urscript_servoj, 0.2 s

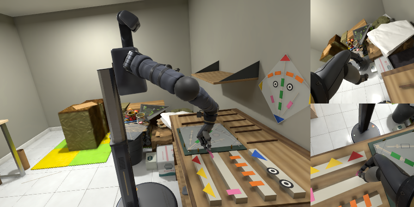R joints 55 57 -93 95 73 -73 -74, 380 -369 939, 7 -60 -80, -49 68 -55, 0, tips 15 42 124, 17 53 126, 6 45 63, -10 42 56, -22 42 51. L joints 70 77 -84 122 53 -108 134, 400 440 1144, 0 0 -100, 0 -100 0, 33, tips 15 -23 125, 24 -71 126, 6 -71 125, -10 -40 66, -21 -39 59. Torso joints 920. Base. Camera 19 -1043 1427, 15 95 -27, 98 -18 -11
servoj([0.9658, 0.9977, -1.6281, 1.6600, 1.2792, -1.2812, -1.2916]) # right
rq_move(255) # right
set_thumb([0.015, 0.042, 0.124]) # right
set_index([0.017, 0.053, 0.126]) # right
set_middle([0.006, 0.045, 0.063]) # right
set_ring([-0.010, 0.042, 0.056]) # right
set_little([-0.022, 0.042, 0.051]) # right
servoj([1.2147, 1.3423, -1.4586, 2.1374, 0.9216, -1.8830, 2.3419]) # left
rq_move(168) # left
set_thumb([0.015, -0.023, 0.125]) # left
set_index([0.024, -0.071, 0.126]) # left
set_middle([0.006, -0.071, 0.125]) # left
set_ring([-0.010, -0.040, 0.066]) # left
set_little([-0.021, -0.039, 0.059]) # left
set_torso([0.920])
set_base([0.000, 0.000, 0.0000])

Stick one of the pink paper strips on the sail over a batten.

servoj([0.9463, 0.9014, -1.5816, 1.6558, 1.2783, -1.2932, -0.9674]) # right
set_thumb([0.016, 0.051, 0.122]) # right
set_index([0.019, 0.044, 0.123]) # right
set_middle([0.007, 0.045, 0.063]) # right
set_ring([-0.010, 0.044, 0.055]) # right
set_little([-0.021, 0.042, 0.051]) # right
servoj([1.2145, 1.3424, -1.4589, 2.1360, 0.9215, -1.8817, 2.3411]) # left
set_index([0.024, -0.070, 0.126]) # left
set_middle([0.006, -0.070, 0.125]) # left
set_base([0.000, 0.000, -0.0001])
